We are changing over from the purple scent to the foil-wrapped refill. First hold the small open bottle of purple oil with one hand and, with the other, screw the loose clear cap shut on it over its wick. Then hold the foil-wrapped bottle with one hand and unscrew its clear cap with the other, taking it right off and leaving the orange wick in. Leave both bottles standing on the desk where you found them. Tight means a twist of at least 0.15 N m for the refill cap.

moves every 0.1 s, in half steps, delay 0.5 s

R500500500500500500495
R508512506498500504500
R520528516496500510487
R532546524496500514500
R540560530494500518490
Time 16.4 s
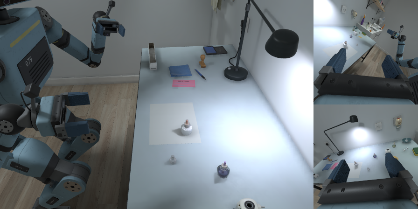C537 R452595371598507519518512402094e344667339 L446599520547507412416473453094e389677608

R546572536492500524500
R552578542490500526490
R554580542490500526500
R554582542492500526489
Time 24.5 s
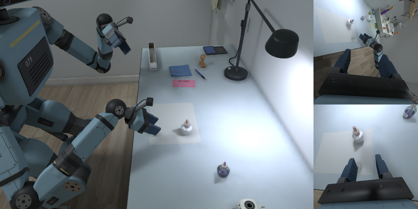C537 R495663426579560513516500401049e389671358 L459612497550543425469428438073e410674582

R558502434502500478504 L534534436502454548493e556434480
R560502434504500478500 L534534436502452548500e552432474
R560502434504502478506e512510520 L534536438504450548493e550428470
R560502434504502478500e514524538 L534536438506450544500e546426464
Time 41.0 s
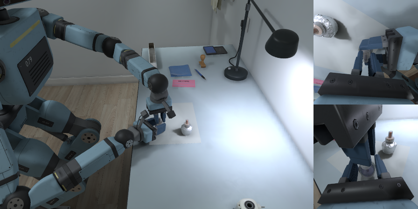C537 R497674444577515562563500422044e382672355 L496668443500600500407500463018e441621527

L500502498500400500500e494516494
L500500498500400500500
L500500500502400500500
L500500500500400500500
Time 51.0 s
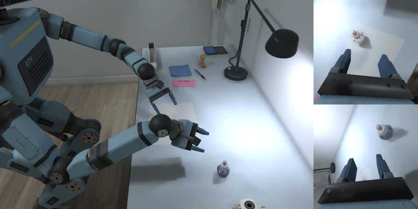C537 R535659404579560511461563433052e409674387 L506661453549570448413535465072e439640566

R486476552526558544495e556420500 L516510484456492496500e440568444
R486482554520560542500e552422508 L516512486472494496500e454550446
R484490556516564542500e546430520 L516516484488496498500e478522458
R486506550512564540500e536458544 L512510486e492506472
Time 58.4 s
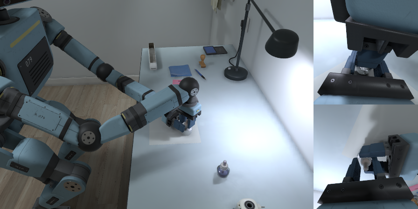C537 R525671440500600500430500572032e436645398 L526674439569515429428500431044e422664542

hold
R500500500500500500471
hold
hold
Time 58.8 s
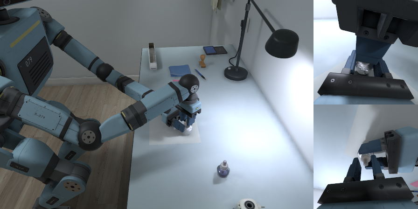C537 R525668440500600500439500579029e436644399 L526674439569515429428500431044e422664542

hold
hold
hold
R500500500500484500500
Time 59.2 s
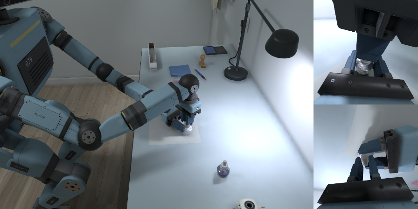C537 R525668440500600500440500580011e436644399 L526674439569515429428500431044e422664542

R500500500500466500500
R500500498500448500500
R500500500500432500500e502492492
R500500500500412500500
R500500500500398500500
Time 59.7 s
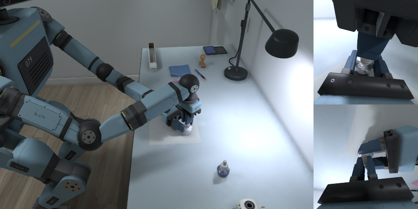C537 R525668440500600500440500580010e436644399 L526674439569515429428500431044e422664542

R500500500500394500500
R500500500500392500500
R500500500500392500500
R500500500500394498500e504486488
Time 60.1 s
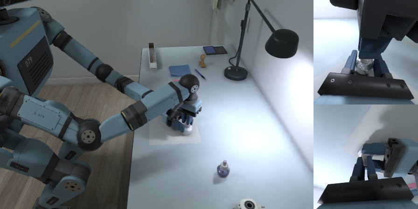C537 R525668440500600500415500552010e437643397 L526674439569515429429500430044e422664541

R500500500500394498500
R500500500498392500500
R500500500500392500500
R500500500500392500500
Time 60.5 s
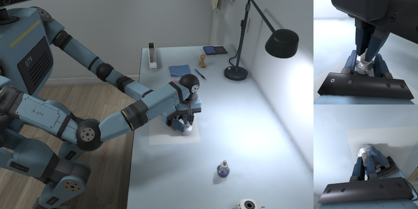C537 R525668440500600500403500474010e438638393 L526674439569515429428500431044e422664542

R500500500500394498500e502488490
R502500500500394498500
R502500500500392500500
R500500500500392500500
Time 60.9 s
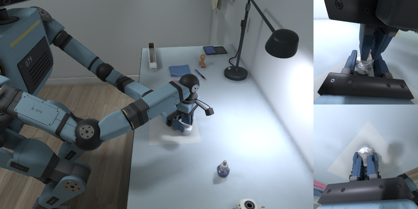C537 R525668440500600500453500411010e439634390 L526674439569515429428500430044e422664542

R500500500500392498500
R500500500500392500500e502492496
R502500500500394500500
R500500500502398500500
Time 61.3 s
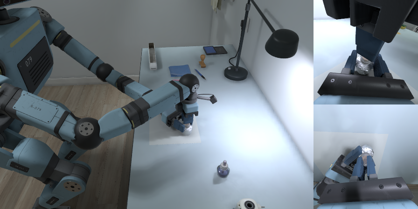C537 R525668440500600500534500406010e440631388 L526674439569515429428500430044e422664541

R500500500502416500500
R500500500500440500500
R500500500500468500500
hold
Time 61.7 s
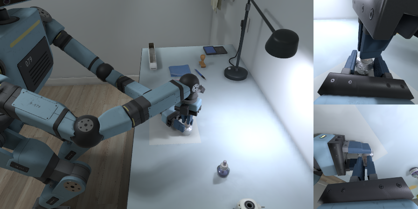C537 R525668440500600500593500462010e441627387 L526674439569515429428500430044e422664541

R500500500500498500500
hold
hold
R500500500500500500510
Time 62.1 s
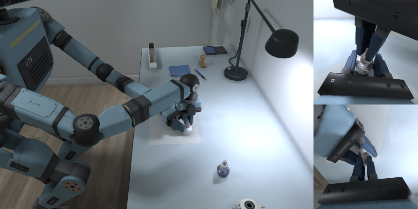C537 R525668440500600500597500525010e441625386 L526674439569516429428500430044e422664541

R500500500500500500507
hold
hold
R500500500500504500500
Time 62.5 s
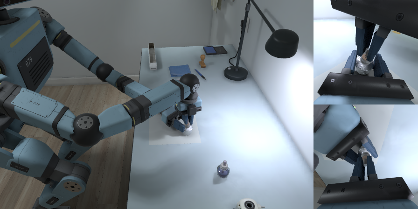C537 R525668440500600500596500529010e441625385 L526674439569515429428500430044e422664541

R500500500500528500500
R500500500500554500500
R500500500500578498500
R500500500500594498500
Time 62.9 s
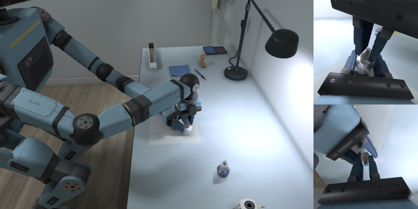C537 R525668440500600500596500529017e441625385 L526674439569515429428500431044e422664542

R500500500500600500500e496518508
R500500502500600500500
R500502500500600500500
R500500498500602500500
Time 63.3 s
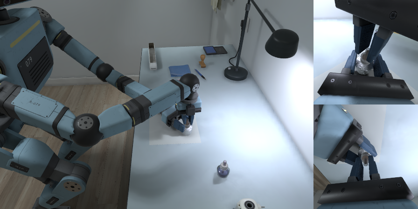C537 R525667440500600500599500515017e441625386 L526674439569515429428500431044e422664542

R500500500500602500500
R500500500500600500500
R500500500500600500500e496520510
R500500500500602500500
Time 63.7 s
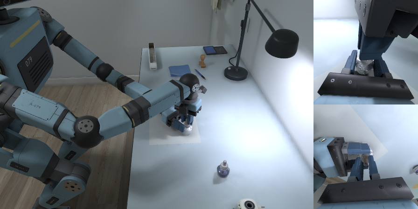C537 R525668440500600500579500438017e440628387 L526674439569515429428500431044e422664542

R500500502500602500500
R500500500500600500500
R500500500498600500500
R500500500500602500500e496520516
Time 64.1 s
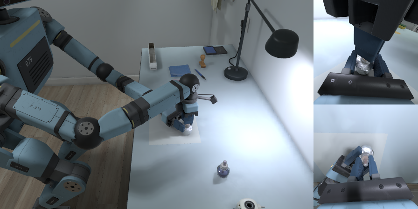C537 R525668440500600500512500401017e440631388 L526674439569515429428500431044e422664542

R500502500500602500500
R500502500500600500500
R500500500500600500500
R500500500500598500500
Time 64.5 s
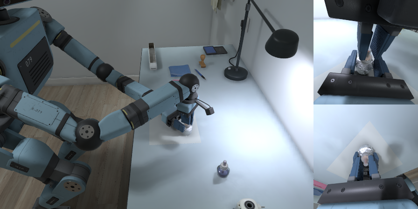C537 R525668440500600500438500421017e439635390 L526674439569515429428500431044e422664542

R500500500500580500500
R500500502500560500500
R500500500500532500500
hold
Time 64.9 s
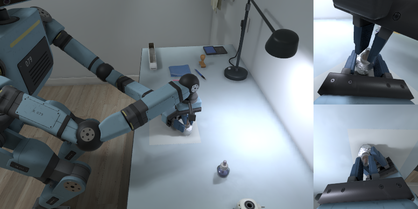C537 R525668440500600500401500488017e438639393 L526674439569515429428500431044e422664542

hold
R500500500500500500491
hold
hold
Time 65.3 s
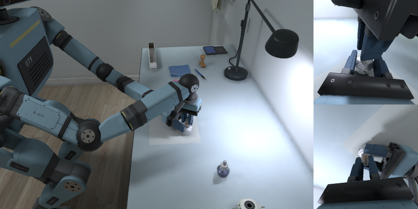C537 R525668440500600500412500548017e437642396 L526674439569515429428500431044e422664542

hold
R500500500500494502500
R500500500500472502497
R500500500500446500500e502496496
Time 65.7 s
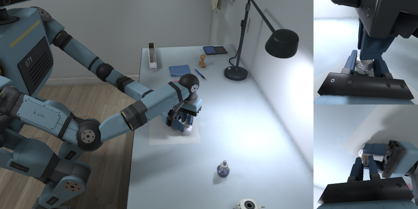C537 R525668440500600500414500552017e437642396 L526674439569515429428500431044e422664542

R500500500500424500500
R500500500500408500500
R500500500500400500500
R500500500500398500500
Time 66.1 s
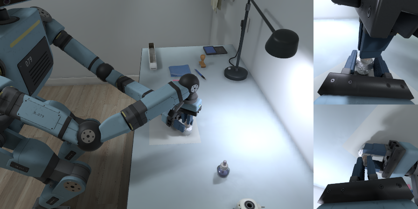C537 R525667440500600500413500550011e437642396 L526674439569516429428500430044e422664541

R500500500500398500500
R500500500500398500500
R500500500500398500500e502488492
R500500500500400498500
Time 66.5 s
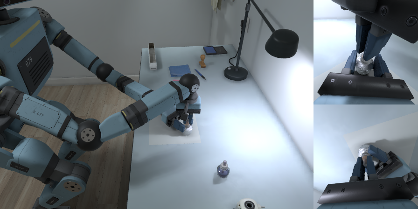C537 R525667440500600500400500507010e438639394 L526674439569515429428500430044e422664541

R500500500500400498500
R500500500498398500500
R500500500498398500500
R500500500500398500500
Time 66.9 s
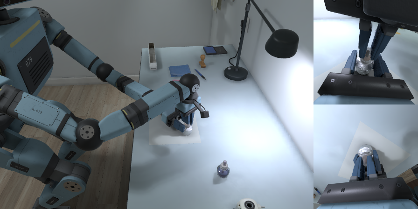C537 R525667440500600500425500434010e439635391 L526674439569515429428500430044e422664542

R500500500500400500500
R500500500500398500500e502490496
R500500500500398500500
R500500500500400500500
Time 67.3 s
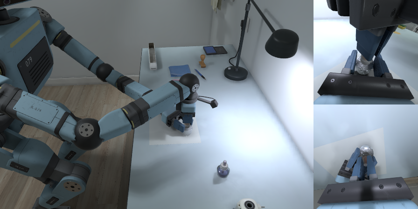C537 R525667440500600500503500400010e440632389 L526674439569515429428500430044e422664542

R500500500500400500500
R500500500500402500500
R500500500500418498500
R500498500500440498500
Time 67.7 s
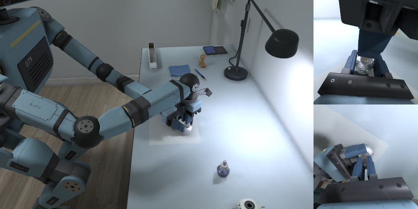C537 R525667440500600500565500424010e440628387 L526674439569515429428500430044e422664542

R500496500500468500500
R502494500
hold
hold
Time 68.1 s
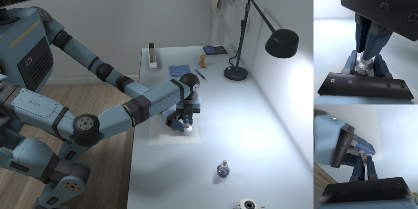C537 R525667440500600500600500501010e441625386 L526674439569515429428500431044e422664542

hold
R500492500
R500484500
R500474500
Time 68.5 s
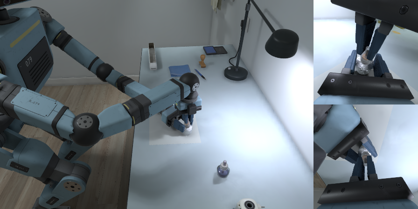C537 R525667440500600500596500530010e441624385 L526674439569515429428500431044e422664542

R498466500
R498458498e502488496
R498458490e500490492
R490472464
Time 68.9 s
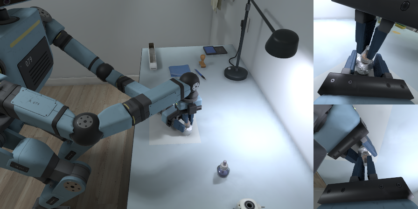C537 R525666440500600500596500529010e441623385 L526674439569515429428500431044e422664542

R482488436
R476502420
R476516418
R484546444
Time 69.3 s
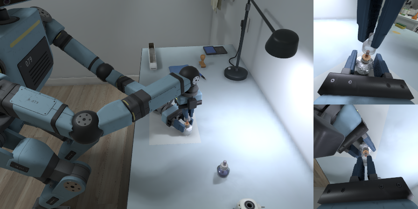C537 R525658440500600500596500529010e442621384 L526674439569515429428500431044e422664542

R494574474
R498580492
R500568498 L500500500
R500552500
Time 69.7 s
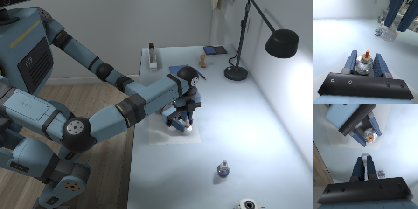C537 R521655428500600500596499529010e438620373 L526674439569515429428500431044e422664542

R500536502
R498522500
R500512500
R500506500
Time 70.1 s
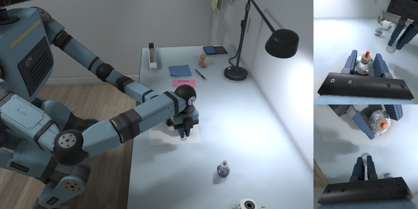C537 R519666420500600500596500529010e433626368 L526674439569515429428500431044e422664541

hold
hold
R500500498500500500516 L500500500500500500514
hold
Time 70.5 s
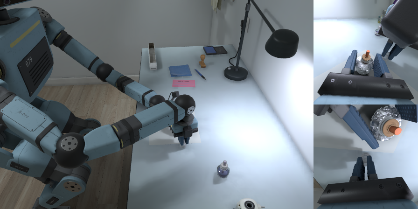C537 R519677420500600500596500529010e433629369 L526674439569515429428500431044e422664542

hold
hold
R500498500 L498500502500500500512
R500480500 L486496514
